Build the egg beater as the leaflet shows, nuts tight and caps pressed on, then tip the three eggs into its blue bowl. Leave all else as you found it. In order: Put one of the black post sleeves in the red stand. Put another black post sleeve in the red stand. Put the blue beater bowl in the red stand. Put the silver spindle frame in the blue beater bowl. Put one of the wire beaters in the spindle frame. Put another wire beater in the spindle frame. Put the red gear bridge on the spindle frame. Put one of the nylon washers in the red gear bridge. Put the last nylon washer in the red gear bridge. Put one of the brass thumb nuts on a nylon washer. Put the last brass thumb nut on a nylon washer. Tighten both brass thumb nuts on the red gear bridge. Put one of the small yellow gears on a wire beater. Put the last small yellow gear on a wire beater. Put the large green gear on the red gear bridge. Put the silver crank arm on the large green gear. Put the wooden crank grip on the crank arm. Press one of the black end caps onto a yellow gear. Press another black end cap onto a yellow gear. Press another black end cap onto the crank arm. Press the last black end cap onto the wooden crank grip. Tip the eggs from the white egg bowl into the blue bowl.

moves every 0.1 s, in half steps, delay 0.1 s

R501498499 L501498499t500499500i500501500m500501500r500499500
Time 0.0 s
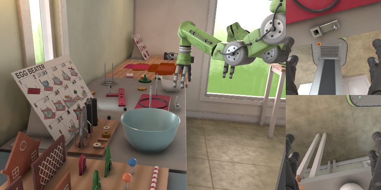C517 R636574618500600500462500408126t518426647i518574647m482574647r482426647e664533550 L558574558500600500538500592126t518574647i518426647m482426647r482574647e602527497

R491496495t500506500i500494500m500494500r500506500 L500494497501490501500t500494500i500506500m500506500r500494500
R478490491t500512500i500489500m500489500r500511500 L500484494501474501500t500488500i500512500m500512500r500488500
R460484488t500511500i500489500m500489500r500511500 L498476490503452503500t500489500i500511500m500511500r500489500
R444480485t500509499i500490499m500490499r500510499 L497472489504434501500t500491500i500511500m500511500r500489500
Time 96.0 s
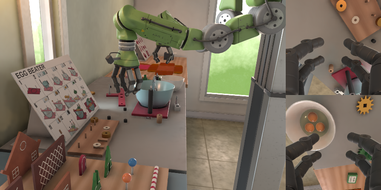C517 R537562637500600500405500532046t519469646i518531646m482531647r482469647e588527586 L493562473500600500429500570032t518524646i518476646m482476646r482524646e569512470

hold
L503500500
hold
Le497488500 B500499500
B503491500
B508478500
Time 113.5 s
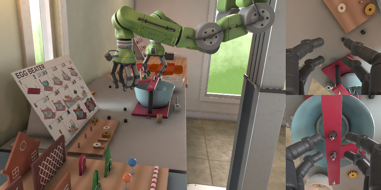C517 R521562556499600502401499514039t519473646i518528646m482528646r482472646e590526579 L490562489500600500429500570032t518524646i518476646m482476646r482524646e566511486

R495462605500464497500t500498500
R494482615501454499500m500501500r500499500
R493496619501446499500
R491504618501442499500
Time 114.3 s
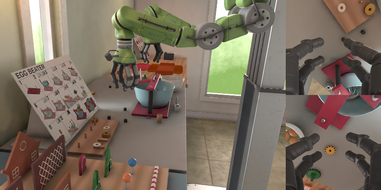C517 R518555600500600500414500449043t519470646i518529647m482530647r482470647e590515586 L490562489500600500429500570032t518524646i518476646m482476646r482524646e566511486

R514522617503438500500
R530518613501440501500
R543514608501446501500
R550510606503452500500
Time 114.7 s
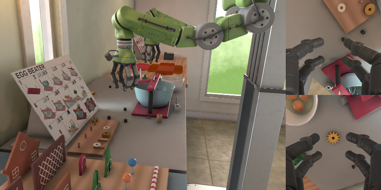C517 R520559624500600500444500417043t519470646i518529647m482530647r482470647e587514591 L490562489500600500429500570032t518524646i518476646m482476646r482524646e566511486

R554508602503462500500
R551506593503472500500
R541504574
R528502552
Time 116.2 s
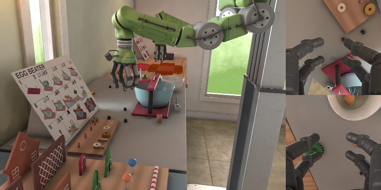C517 R534562652500600500471500404043t519470646i518529647m482530647r482470647e587512599 L490562489500600500429500570032t518524646i518476646m482476646r482524646e566511486

Lt500531504i500468504m500468504r500532504
Lt500540500i500460500m500458500r500540500
Lt500532497i500465496m500464496r500536496
Lt500518497m500479496
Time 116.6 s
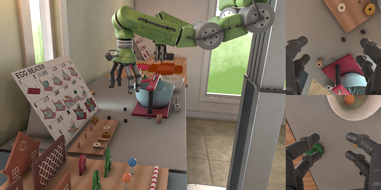C517 R534561652500600500471500404043t519470646i518529647m482530647r482470647e588512599 L490562489500600500429500570104t518561650i518441650m482440650r482559650e566511486

Lt500510497
Lr500503499
Lt500503499
Lt501500500i500499500
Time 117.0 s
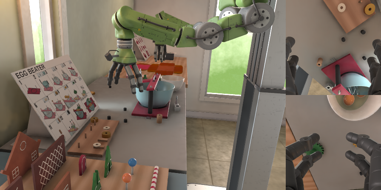C517 R534562652500600500471500404043t519470646i518529647m482530647r482470647e588512599 L490562489500600500429500570126t518575646i518427647m482426647r482574647e566511486

L501502499t500488501i500506500m500506500r500494500
L500506497t500486500i500512500m500511500r500489500
L497508497t500489500i500511500m500511500r500488500
L497512497500502500500t500493499i500511499m500511499r500489499
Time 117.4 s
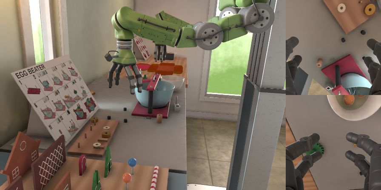C517 R534561652500600500471500404043t519470646i518529647m482530647r482470647e588512599 L489563489500600500429500570111t518563647i518436647m482435647r482565647e566511486

L496514496t500495500i500511500m500511500r500489500
L494516495t500495500i500511500m500511500r500489500
L494518495500502500500t500495500i500512500m500512500r500488500
L494522495t500493500i500512497m500511498r500488497
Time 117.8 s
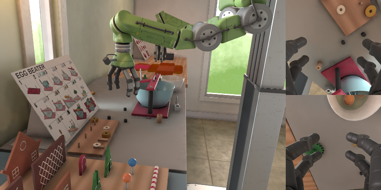C517 R534562652500600500471500404043t519470646i518529647m482530647r482470647e588512599 L488566489500600500429500571091t518556647i518449647m482448647r482552647e565512486

L491524495501502501500t500492500i500512492m500512493r500488492
L491526495501504501500t500492500i500513486m500512487r500487486
L490528493t500492497i500511487m500512486r500489487
L490528493499504501500t500491493i500510492m500510491r500490492
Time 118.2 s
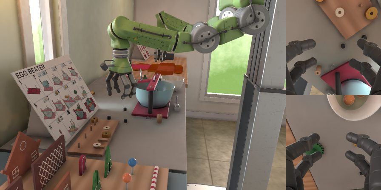C517 R534561652500600500471500404043t519470646i518529647m482530647r482470647e588512599 L486572488501600500431500572064t518546647i518466636m482465637r482534636e563514486

L490528493499504501500t500491490i500508497m500509496r500492497
L490528493500506500500t500488487i500503499m500503499r500497499
L490530493t500489491i500503500m500504500r500496500
L490530493501504501500t500492495i500502500r500498500
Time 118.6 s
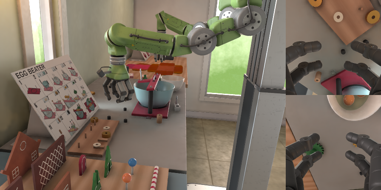C517 R534561652500600500471500404043t519470646i518529647m482530647r482470647e588512599 L483578487501600500433501575042t518532634i518474631m482473631r482526631e560516486

L490530493500504503500t500494499
L490530493499504501500t500504502i500505498m500504498r500496498
L491530495499504501500t500498500i500501500m500501500r500499500
L491530495501504501500
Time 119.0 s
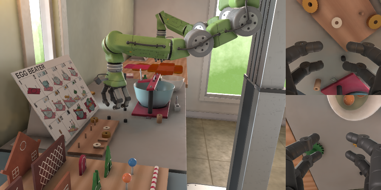C517 R534561652500600500471500404043t519470646i518529647m482530647r482470647e588512599 L481585485501600500435501576035t518528632i518478630m482477630r482523630e558518485

L493528493501504501500i500498501
L491526495500504500500t500498499m500499500r500501500
L494524495
L493520496500502503500
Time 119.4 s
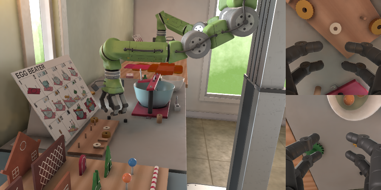C517 R534561652500600500471500404043t519470646i518529647m482530647r482470647e588512599 L478591485501600500438501578032t518524631i518476631m482476631r482524631e555519485

L496520496500502503500
L496516496
L497516497500502500500
L497512497
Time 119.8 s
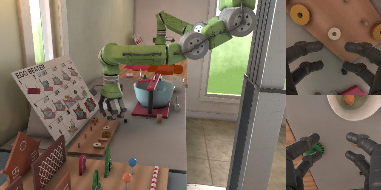C517 R534561652500600500471500404043t519470646i518529647m482530647r482470647e588512599 L477595484500600500439500579032t518524631i518476631m482476631r482524630e554520485

L497510497
L500508497
L501506499
hold
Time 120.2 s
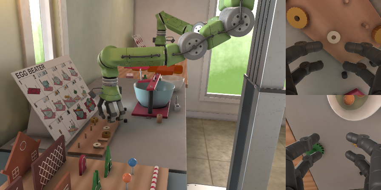C517 R534562652500600500471500404043t519470646i518529647m482530647r482470647e588512599 L476597483500600500439500579032t518524631i518476631m482476631r482524630e552520485

hold
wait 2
L501510499
L501522499
L501530499
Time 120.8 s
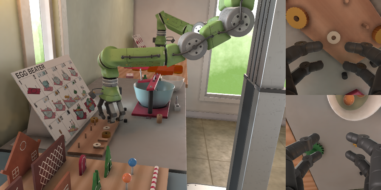C517 R534561652500600500471500404043t519470646i518529647m482530647r482470647e588512599 L476598484500600500439500579032t518524631i518476631m482476631r482524630e552520485

L501530499
L501526499
L503518500
L503512500
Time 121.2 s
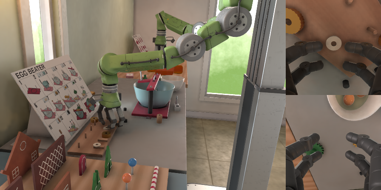C517 R534561652500600500471500404043t519470646i518529647m482530647r482470647e588512599 L476604483500600500439500579032t518524631i518476631m482476631r482524630e551522485

L500506500
hold
hold
hold
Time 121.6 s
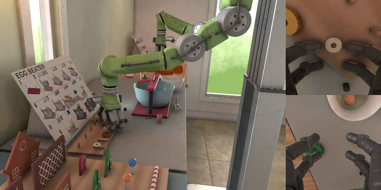C517 R534561652500600500471500404043t519470646i518529647m482530647r482470647e588512598 L476606484500600500439500579032t518524630i518476630m482476631r482524630e551522485

Lt500495500i500505500m500505500r500496500
hold
Lm500505500r500496500
Li500505501m500500499r500496501
Lt500498500m500500499r500496500
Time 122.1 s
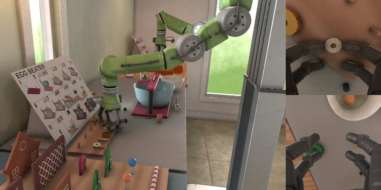C517 R534562652500600500471500404043t519470646i518529647m482530647r482470647e588512599 L476606484500600500439500579024t518519630i518480630m482478631r482520630e551522485

Li500505500r500495500
Lt500497500i500505500r500495500
Lt500497500i500505500r500496500
Lt500502500i500499500r500495500
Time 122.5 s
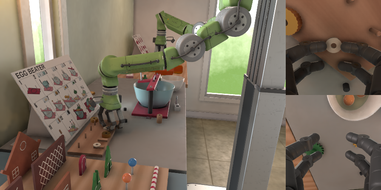C517 R534561652500600500471500404043t519470646i518529647m482530647r482470647e588512599 L476606483500600500439500579020t518518630i518482631m482477631r482515630e551522485

Lr500495500
Lr500495500
Lr500496500
Lr500496500
Lr500496500
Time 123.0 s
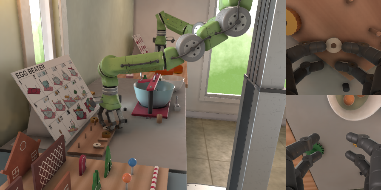C517 R534562652500600500471500404043t519470646i518529647m482530647r482470647e588512599 L476606484500600500439500579022t518519630i518482630m482477630r482509630e550522485

Lr500496500
Lt500497500i500503499m500503499r500499499
Lt500495499i500506498m500507498r500497498
Lt500494498i500508497m500509497r500495496
L504492498t500496498i500505498m500507497r500497498
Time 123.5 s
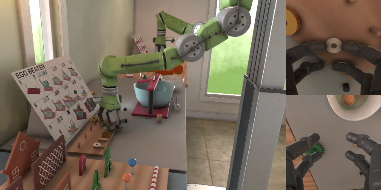C517 R534561652500600500471500404043t519470646i518529647m482530647r482470647e588512599 L476606484500600500439500579019t518518630i518483630m482478630r482505629e550522485

L501476499t500497499i500503499m500505498r500500499
L503462505500496500500i500504498r500501501
L512458516500486500500t500496499i500505499m500501501r500500501
L526452537500470500500m500500501
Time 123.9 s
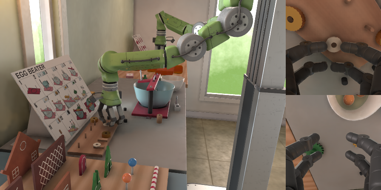C517 R534562652500600500471500404043t519470646i518529647m482530647r482470647e588512599 L476601484500600500437500578019t518517630i518483630m482483628r482503627e552521485

L537438555500452500500i500505498m500501500r500499500
L548428567501436499500t500496498i500507497m500502499r500498499
L555426573501422499500t500495498i500508496m500503499r500498499
L561430576500412497500t500495497m500503499r500497499
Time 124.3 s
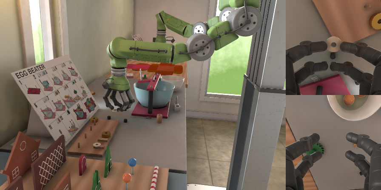C517 R534561652500600500471500404043t519470646i518529647m482530647r482470647e588512598 L484588496499600500413499550018t518517631i518483631m482484628r482502628e560521488

L564434576500408497500t500494497i500509496m500503499r500497499
L568438577501408499500r500498499
L571442580501410499500i500509495
R501498499 L573450581501416499500
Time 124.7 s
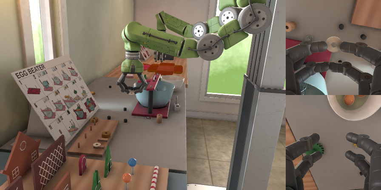C517 R534562652500600500471500404043t519470646i518529647m482530647r482470647e588512599 L498574512499600500401499487018t518517631i518483631m482486628r482500627e571521490

L573458581501428499500
L562470572501446499500
L547482555503466497500
L529490534503484497500
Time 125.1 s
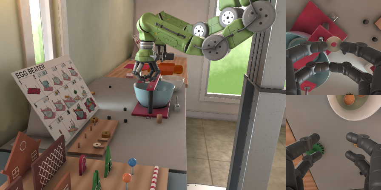C517 R534561652500600500471500404043t519470646i518529647m482530647r482470647e587512599 L511566528499600500417499444018t518517631i518483630m482486628r482500627e577522492

L514496515
Lt500495497i500506497m500499500r500501500
Lt500497498i500504498m500497501r500503502
hold
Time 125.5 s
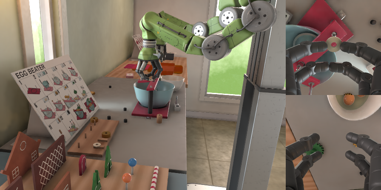C517 R534562652500600500471500404043t519470646i518529647m482530647r482470647e587512599 L513566531500600500420500441018t518517631i518483630m482486628r482501627e578522492

hold
hold
L501500496
hold
hold
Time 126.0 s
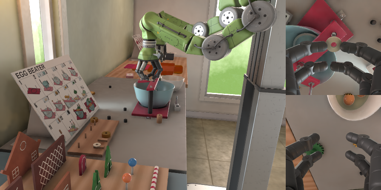C517 R534562652500600500471500404043t519470646i518529647m482530647r482470647e587512599 L513566531500600500419500441018t518517631i518483630m482484629r482503629e578522492

hold
L504504496
L505512494
L507518493
L505520494
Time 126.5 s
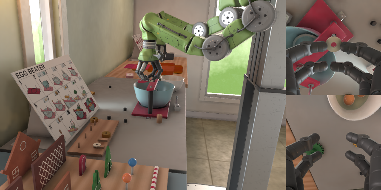C517 R534562652500600500471500404043t519470646i518529647m482530647r482470647e587512599 L514567530500600500420500441018t518517631i518483630m482484629r482503629e578522492

L504520496
L503516497
L501512499
L501508499
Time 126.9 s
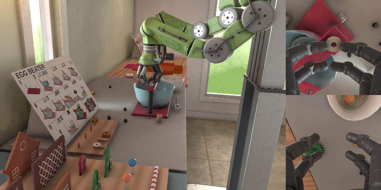C517 R534561652500600500471500404043t519470646i518529647m482530647r482470647e587512599 L514571530500600500419500441018t518517631i518483630m482484629r482503629e579524491

L501506499
L504506498
hold
hold
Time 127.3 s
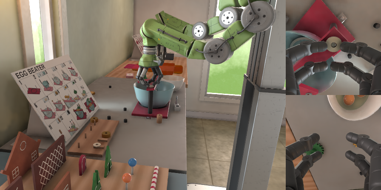C517 R534562652500600500471500404043t519470646i518529647m482530647r482470647e587512599 L514573530500600500420500441018t518517631i518483630m482484629r482503629e579525491

hold
L501500499t500498499i500502499
L501502499t500501500i500501500
Li500499500m500499500r500501500
Lt500502500i500498500m500498500r500502500
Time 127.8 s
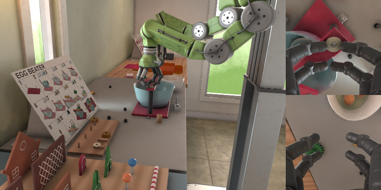C517 R534562652500600500471500404043t519470646i518529647m482530647r482470647e587512599 L514573530500600500419500441019t518517631i518483630m482483629r482503629e580525491

Lt500504500i500495500m500495501r500507501
Lt500507500i500491500m500490501r500518501
Li500493500m500492501r500518501
L501496499t500503500i500497500m500496501r500514501
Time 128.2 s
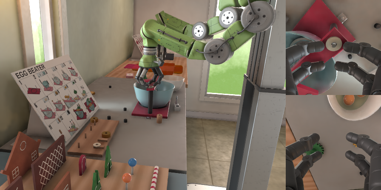C517 R534562652500600500471500404043t519470646i518529647m482530647r482470647e587512599 L514573530500600500419500441030t518523631i518477631m482477630r482514630e580525491

L501482499m500501501
L503466500i500501500
Re500502500 L516458506500496500500t500499500e501476501
L526456516499492499500
